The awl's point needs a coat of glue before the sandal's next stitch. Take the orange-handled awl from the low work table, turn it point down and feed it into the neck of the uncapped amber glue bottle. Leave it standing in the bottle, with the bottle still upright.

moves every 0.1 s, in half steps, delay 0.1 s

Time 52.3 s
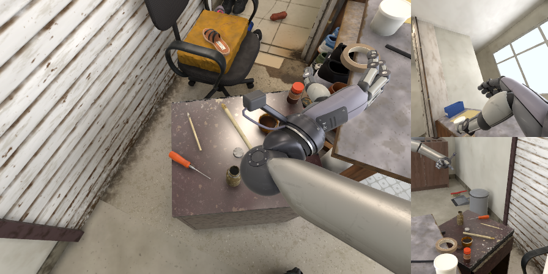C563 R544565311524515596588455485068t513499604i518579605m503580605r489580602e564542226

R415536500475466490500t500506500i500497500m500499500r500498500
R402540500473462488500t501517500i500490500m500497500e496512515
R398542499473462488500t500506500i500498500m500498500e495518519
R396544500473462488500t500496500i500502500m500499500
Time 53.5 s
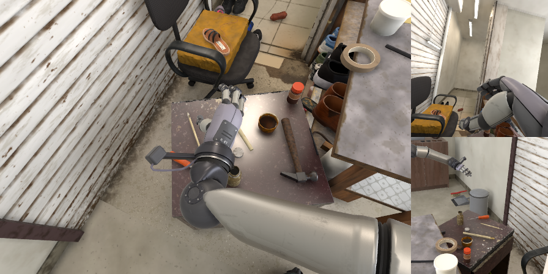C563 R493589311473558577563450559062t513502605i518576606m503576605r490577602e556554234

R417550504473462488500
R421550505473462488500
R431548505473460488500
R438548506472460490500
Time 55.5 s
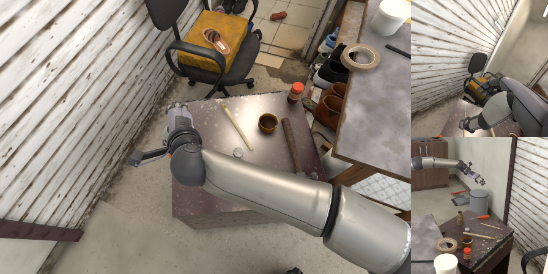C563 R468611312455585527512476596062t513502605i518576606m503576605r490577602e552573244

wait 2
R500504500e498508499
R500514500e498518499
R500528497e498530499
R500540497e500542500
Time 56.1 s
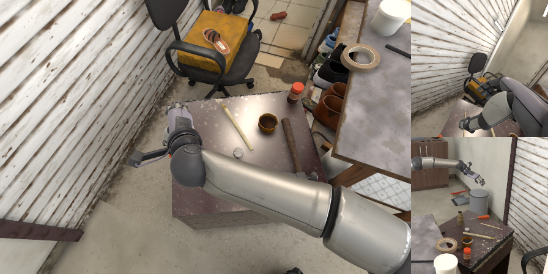C563 R468612312455585527512476596062t513502605i518576606m503576605r490577602e552574243

R500552497e500552500
R501562498e499558502
R501566498e499560502
R501564498e499560502
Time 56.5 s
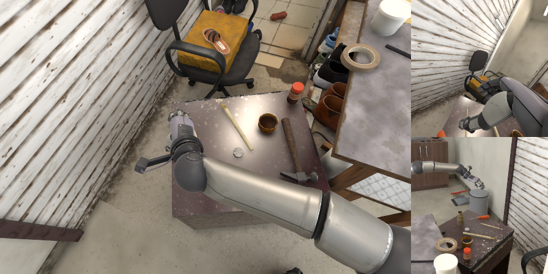C563 R468620312455585527512476596062t513502605i518576606m503576605r490577602e552582244

R500558497e500560500
R501558498e500560500
R501556498e500560500
R500556500e500558500
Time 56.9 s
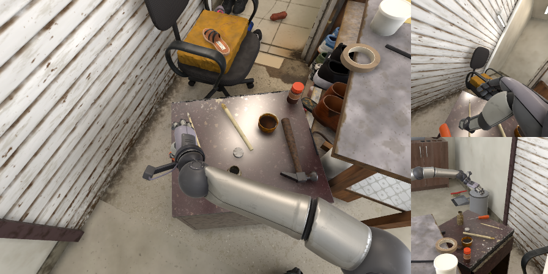C563 R468631312455585527512476596062t513502605i518576606m503576605r490577602e552592244

R498550499e498556499
R500550497e498554499
R500554497e500556500
R501556498e500556500
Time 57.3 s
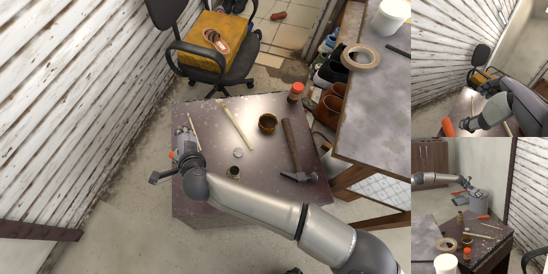C563 R468641312455585527512476596062t513502605i518576606m503576605r490577602e552602244

R501558498e500558500
R501556498e500558500
R500554497e500558500
R500554500e500558500
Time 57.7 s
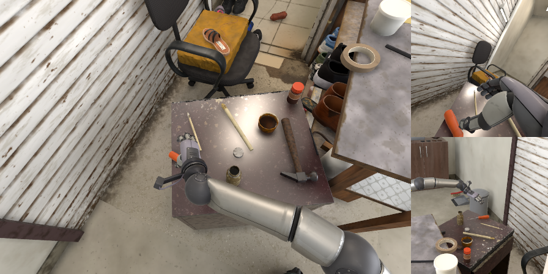C563 R468651312455585527512476596062t513502605i518576606m503576605r490577602e552611244

R500554500e500556500
R501552498e500554500
R500544497e500552500
R500532497e501544498
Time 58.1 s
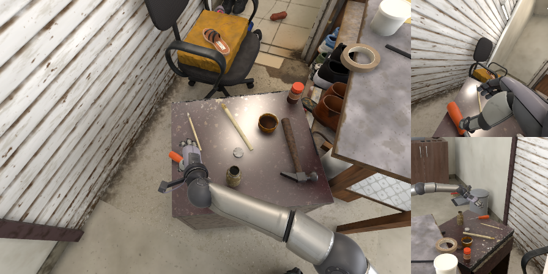C563 R468660312455585527512476596062t513502605i518576606m503576605r490577602e552621244

R501518498e497528500
hold
hold
hold
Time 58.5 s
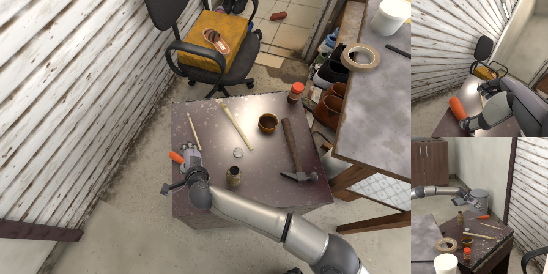C563 R468664312455585527512476596062t513502605i518576606m503576605r490577602e552627243

R499514504500502500500t500503500i500497500m500496500r500496500
R498530509503506500500t500510500i500490500m500495500r500490500
R497552513504514501500m500495500r500495500
R497562513504518501500t500504500i500496500m500495500r500495500
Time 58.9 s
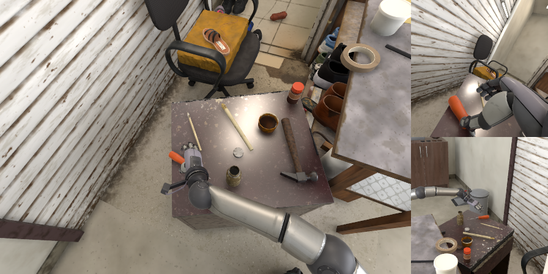C563 R468667313456585528514476596052t513507605i518571606m503573605r490571602e552628243

R498566512503516503500t500503500i500498500m500495500r500497500
R498562509t500503500i500497500m500499500
R498550506t501515498i500490499m500497500
R499538502t500504500i500497500
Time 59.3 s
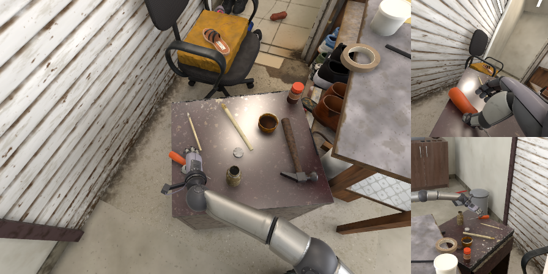C563 R467678315458584533522474594042t513512605i518566606m503569605r490568602e547637242

R500522500t500498500i500502500m500498500
hold
hold
hold
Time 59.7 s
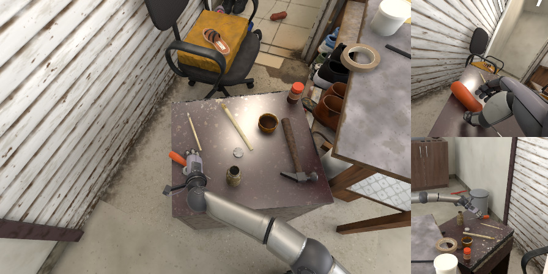C563 R467682316457584533522474594039t513514605i518565606m503567605r490567602e546640242

Ri500501500
Rt500499500
R498500499t500505500i500495500m500495500r500495500
R500504500
Ri500495500m500495500r500495500
R500502500t500504500i500494500m500495500r500495500
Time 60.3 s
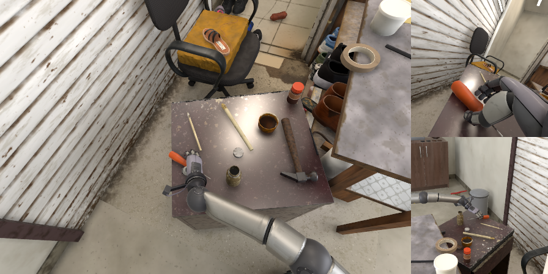C563 R467683316458584533522474594033t513516605i518562606m504563605r490563602e546640242

Rt500504500i500494500m500495500r500495500
Rt500504500i500494500m500495500r500495500
Rt500504500i500494500m500495500r500495500
Rt499500500i500499500m500495500r500495500
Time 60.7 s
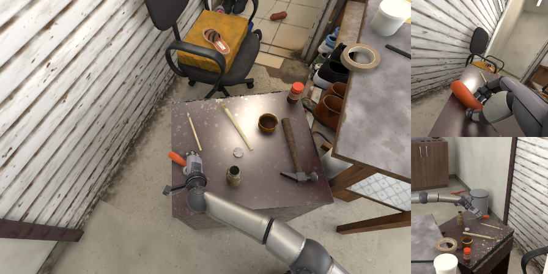C563 R467683316457584533522474594024t513520605i518557606m504557605r490558602e546641242

Rm500495500r500495500
Rm500495500r500495500
Rm500495500r500494500
R500494500t500503499i500497499m500499499
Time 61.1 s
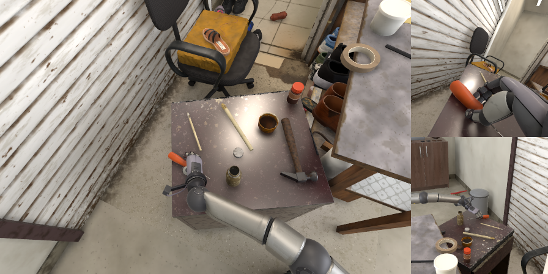C563 R467683316457584533522474594022t512519605i518556606m504552606r490551602e546641242

R499490492t501511497i500493498m500498498
R498486480t502519495i500489497m500496498
R499482460t502523493i499488496m500494497
R505480440t502521494i499488496m500493497
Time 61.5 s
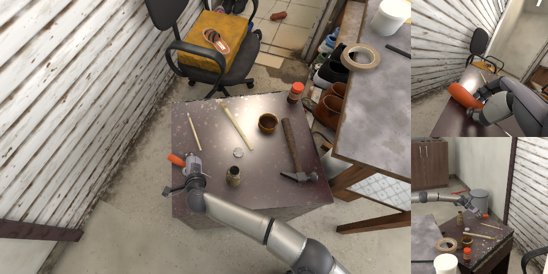C563 R467682314457584533522474594018t513523604i518554605m503552605r490548602e546639242

R515482425500496500500t501513497i499491498r500499500e541422510
R529486415500490500500t501514496i500491497e555418514
R538492412500480500500t501516495i500490497
R548500413500470500500t502519494i500489496m501492497
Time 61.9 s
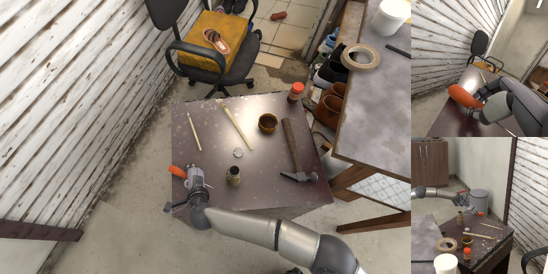C563 R470679302456584532519474595017t513523604i518553605m503552605r490547602e552627243

R554508422498468499500t502520493i499488496
R555516436498472499500e559444504
R548518457498482499500e543462502
R537518474498490499500
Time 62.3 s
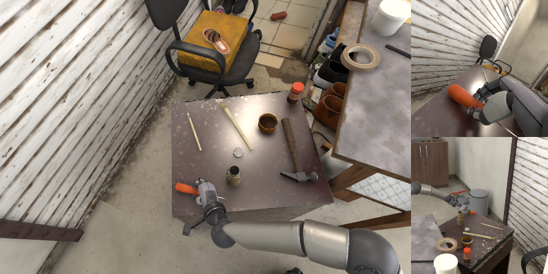C563 R478681289452584524503474596016t512524604i517553605m504552606r490547603e563615245

R524512486m500491496r500497499
R514506493t501513497i500492498m500493497
Rr500498499
Rt501513496r500500499
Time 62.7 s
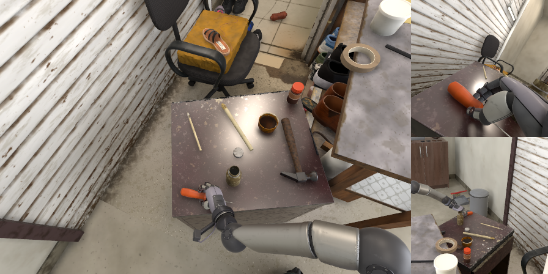C563 R482683287451584523500474597017t513523604i517554605m503552606r489546602e567612245

R500500500500500500500t501514496r500501500
hold
Rr500499500
Rt500510497i500494498m500495498
Rt500504499i500498499m500498499r500499500
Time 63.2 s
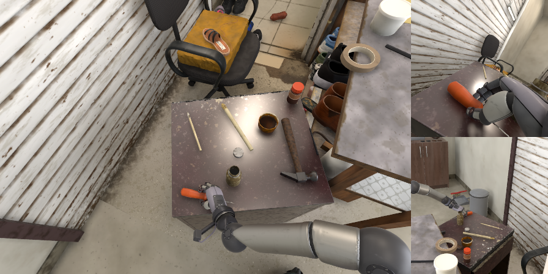C563 R482683287451584522500474597017t513523604i518553605m503552606r489547602e567612245

Rt500499500i500501500m500501500r500501500
Rt500498500i500502500m500502500r500503500
R500500497t500497500i500504500m500504500r500505500
Rt500496500i500504500m500504500r500505500
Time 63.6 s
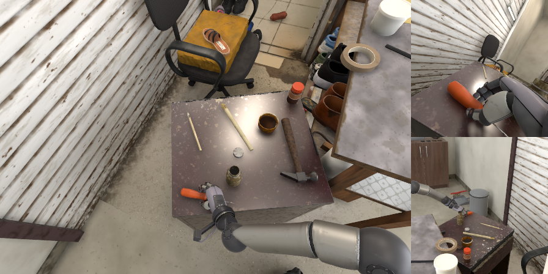C563 R482683287451584522500474597021t513521605i518555605m503553606r489547602e567612245

Rt500491500i500511500m500513500r500516500
Rt500493500i500509500m500511500
Rr500512500
Rr500506500
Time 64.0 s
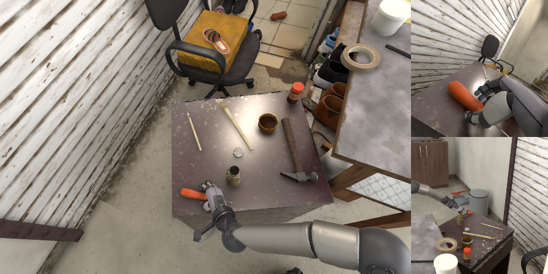C563 R482683287451584522500474597034t513515605i518562605m503561606r489557602e567612245

hold
hold
R497498500
R489496504498506496500
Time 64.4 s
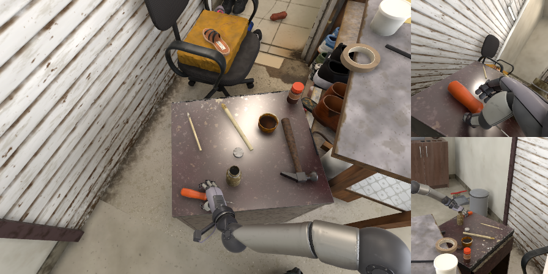C563 R482683287451584522500474597042t512512604i518566605m503567606r489566602e567612245

R478492505496512492500
R469490506493520486500
R466490506488526483500
R465492508485530480500
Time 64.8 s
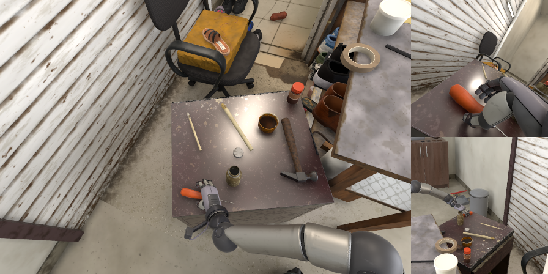C563 R479682288457587524506477597042t512512604i518566605m503567606r489566602e563613244

R464496506485530480500
R464500506487526481500
R465502505490520487500
R476502504495512491500
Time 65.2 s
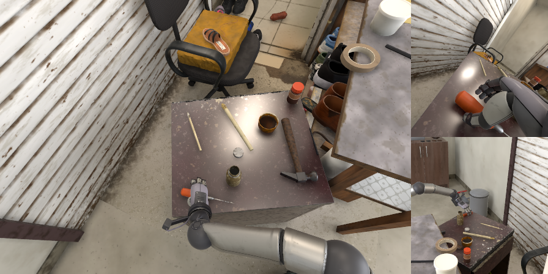C563 R473682289472593522520483597042t512512604i518566605m503567606r489566602e553620240

R487500500498506496500
hold
hold
hold
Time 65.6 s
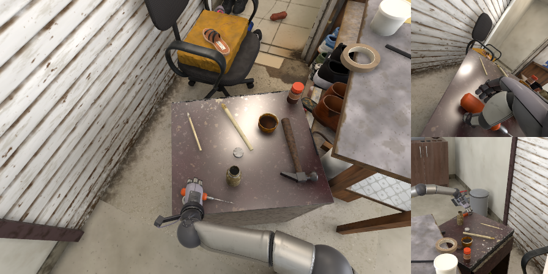C563 R471682290475595521523485596042t512512604i518566605m503567606r489566602e548625238

R503502497t500505500i500496500m500495499r500496500e509502508
R502504494500498500500t500506500i500495500m500494499r500495500e508506512
Rt500506500i500495500r500495500
R501502496500498500500t500505500i500495500m500495500r500495500
Rt500504500i500495500m500496500r500495500
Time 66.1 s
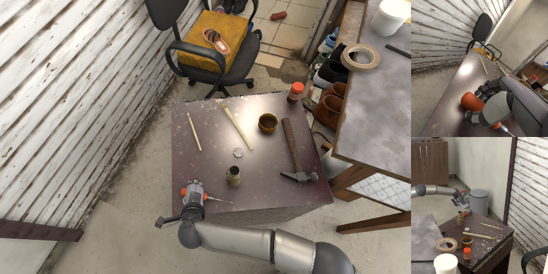C563 R471683289475595521523485596032t513517604i518562605m503561605r489562602e549626240

Rt500504500i500495500m500496500r500495500
Rt500504500i500495500m500495500r500495500
Rt500499500i500495500r500495500
Rt500504499i500498499m501500500r500496500
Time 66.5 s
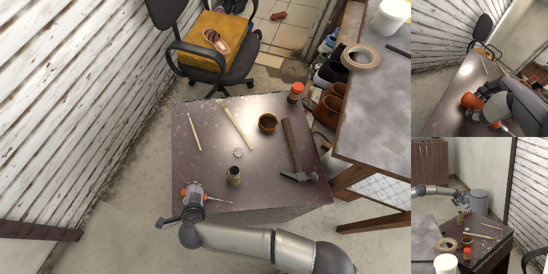C563 R471683289475594521522484596024t513520605i518557605m503557605r489556602e549626240

Rt501513497i500495498m500499499
R501496498t502522493i499492497m500497498
R501490498t502523493i499490497m500495498r501497499
R501474498t501521493i499488497m500494498r501496499e507494504
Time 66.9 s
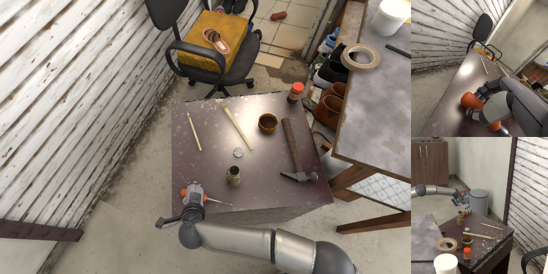C563 R471683289475594521522485596022t513522604i518556605m503556605r489554603e549626240

R501456498
R506430499502500507500
R510408500503502515500
R522390502508504528500
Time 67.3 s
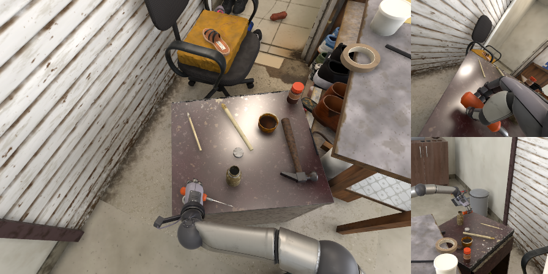C563 R472677289474594521522484596021t514523604i517556605m503556605r490554603e551623240

R530384504511506537500
R541384507511506543500e580422501
R545390508512508546500t499520493i500487496e583426496
R549398509512508546500
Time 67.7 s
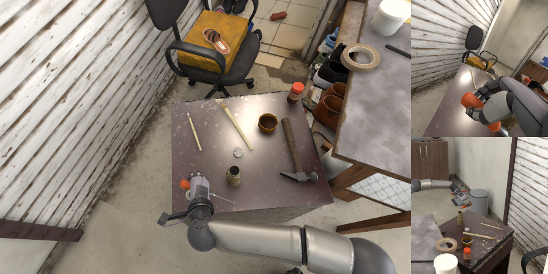C563 R475661290460588526527484595021t514523604i517556605m503556605r490554603e561611241

R552404509513508547500
R551412511514508545500
R551418511514508545500
R549428509516508544500
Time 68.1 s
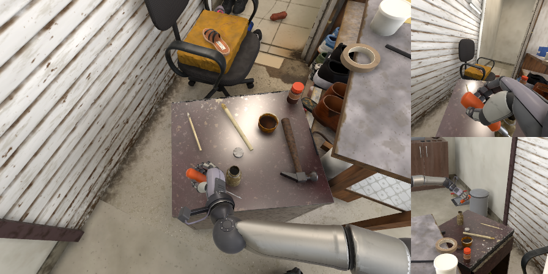C563 R483641292437570535536486592021t513523604i517556605m503556605r490554603e575601240

R549434509516506544500
R549442509517506545500
R546450510517508545500
R546458510517508545500
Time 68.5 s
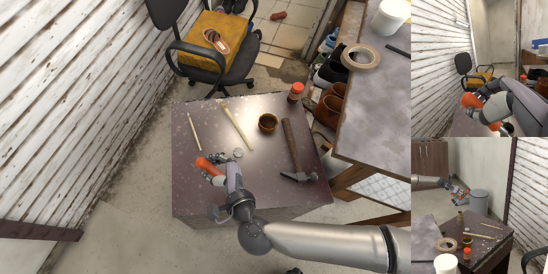C563 R490630294425551542543488590021t513523604i517556605m503556605r490554603e586598240

R545466511517508545500
R547472512518508544500t499519493r500496498
R545478511518508544500
R544482510520508545500
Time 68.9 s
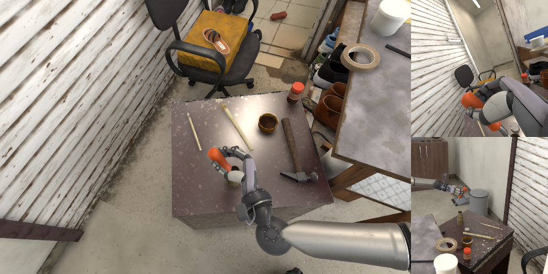C563 R499622297416521551550492586021t513523604i517556605m503556605r490554603e594598241

R541486510520508545500
R538492511521508543500
R532496508519506539500
R522500505518506535500
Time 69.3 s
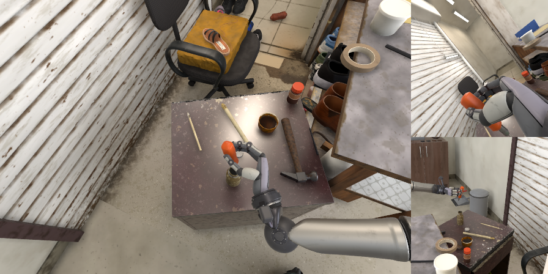C563 R506618299417497555555496583021t513522604i517556605m503556605r489554602e598602245

R514500501514504527500
R507500501509504518500
hold
hold
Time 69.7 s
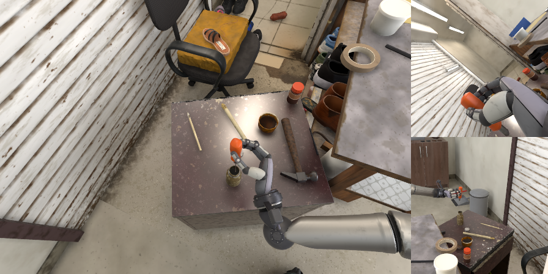C563 R510618300421475556558499581021t513522604i517556605m503556605r489554602e598606248

R498498499
Rt499520494i500488496r500497499
hold
hold
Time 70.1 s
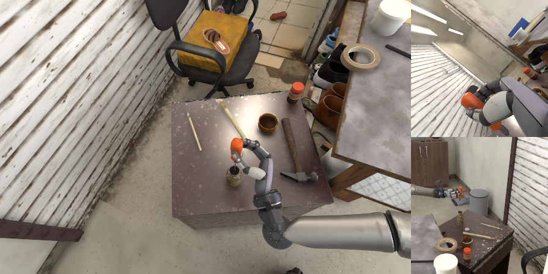C563 R510618300422473557559500581021t513522604i517555605m503556605r489554602e597606248

hold
hold
R497498497
hold
hold
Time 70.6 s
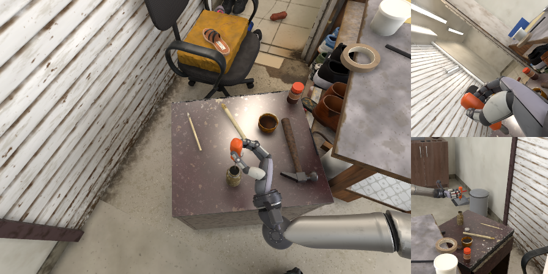C563 R510618300422473557559500581021t512522604i518555605m503556605r489554602e597606248

R498500499
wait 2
R503508500503500503500
R506520499503500505500
R507536501503500505500
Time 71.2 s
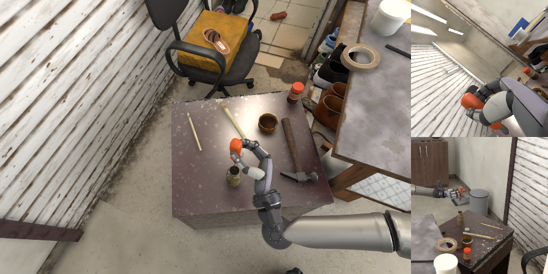C563 R510618300422473557559500581021t512522604i518555605m503556605r489554602e597606248

R506548499503500505500
R501560498
R500570497
R498574499
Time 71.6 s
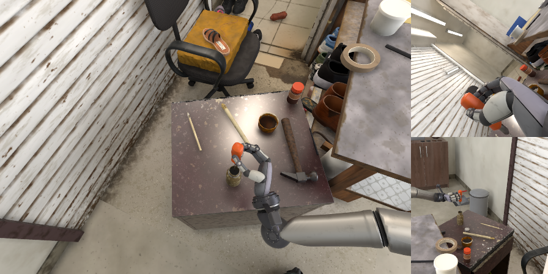C563 R511625300423470556559500581021t512522604i518555605m503556605r489554602e596610251

R498572499
R498566499
R500558497
R500546497
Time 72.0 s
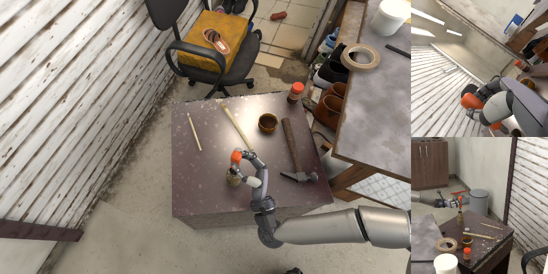C563 R511636300423469556559500581021t512522604i518555605m503556605r489554602e592615254

R500536497t501521494i500490497m501495499
R498526499
R500522500
R498516499
